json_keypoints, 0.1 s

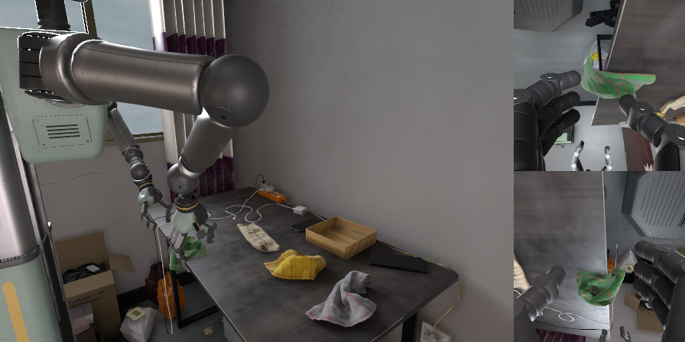R 309 -128 864, 13 30 -94, -98 -11 -17, 71, tips 0 -45 145, 23 44 147, 0 44 146, -23 44 147. L 257 230 815, 17 -60 -78, 98 14 11, 40, tips 0 30 145, 23 -27 147, 0 -28 147, -23 -28 146. Base. Camera 146 -873 1255, 43 87 -23, 89 -45 -4
{"right": {"points": [292.7, -163.8, 977.0, 353.2, -123.0, 871.5, 264.0, -132.6, 855.9], "thumb": [0.0, -45.1, 144.9], "index": [23.0, 43.7, 146.6], "middle": [0.0, 43.6, 146.4], "ring": [-23.0, 43.9, 146.9]}, "left": {"points": [236.7, 301.4, 909.0, 286.8, 233.8, 818.3, 227.8, 225.5, 811.8], "thumb": [0.0, 29.6, 144.8], "index": [23.0, -27.4, 146.6], "middle": [0.0, -28.1, 146.5], "ring": [-23.0, -27.7, 146.5]}, "base": [0.0, 0.0, 0.000]}

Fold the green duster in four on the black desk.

{"right": {"points": [292.5, -164.0, 977.0, 353.4, -123.0, 871.6, 263.5, -132.6, 855.9], "thumb": [0.0, -45.5, 144.9], "index": [23.0, 44.1, 146.6], "middle": [0.0, 44.0, 146.5], "ring": [-23.0, 44.3, 146.9]}, "left": {"points": [215.9, 304.9, 889.7, 271.5, 232.3, 806.9, 215.8, 221.2, 799.1], "thumb": [0.0, 28.3, 144.9], "index": [23.0, -25.6, 146.8], "middle": [0.0, -26.2, 146.7], "ring": [-23.0, -25.8, 146.6]}, "base": [-0.2, 0.0, 0.000]}
